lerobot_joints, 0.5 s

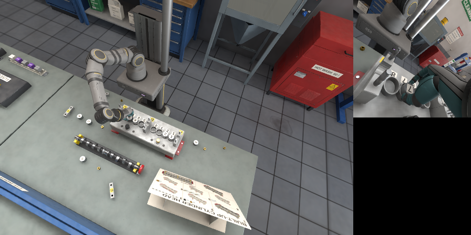R joints 25 61 69 79 -19 96 -117, 405 160 114, -7 3 -100, -93 35 8, 15, tips 13 20 104, 13 57 105, 6 38 52. Torso joints 563. Base. Camera 757 521 990, -47 -11 -87, -41 91 10
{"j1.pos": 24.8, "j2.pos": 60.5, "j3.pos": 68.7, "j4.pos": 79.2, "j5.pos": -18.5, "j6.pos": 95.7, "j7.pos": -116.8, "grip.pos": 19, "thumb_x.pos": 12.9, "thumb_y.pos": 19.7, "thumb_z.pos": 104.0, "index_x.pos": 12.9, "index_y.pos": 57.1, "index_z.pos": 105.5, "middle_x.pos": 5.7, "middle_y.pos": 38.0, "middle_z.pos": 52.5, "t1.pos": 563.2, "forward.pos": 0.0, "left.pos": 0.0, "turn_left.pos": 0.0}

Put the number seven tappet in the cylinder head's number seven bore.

{"j1.pos": 24.9, "j2.pos": 60.6, "j3.pos": 68.6, "j4.pos": 79.3, "j5.pos": -18.6, "j6.pos": 95.7, "j7.pos": -116.9, "grip.pos": 23, "thumb_x.pos": 12.8, "thumb_y.pos": 16.8, "thumb_z.pos": 104.0, "index_x.pos": 12.5, "index_y.pos": 59.9, "index_z.pos": 105.5, "middle_x.pos": 5.7, "middle_y.pos": 38.0, "middle_z.pos": 52.4, "t1.pos": 563.3, "forward.pos": 0.0, "left.pos": 0.1, "turn_left.pos": 0.0}
